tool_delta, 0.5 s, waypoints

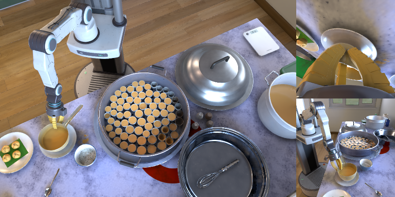R -493 1258 422, -15 85 -51, 78 42 47, 7. Camera 1318, 1 90 43, 100 -2 0

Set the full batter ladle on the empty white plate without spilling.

R503502500500500500537
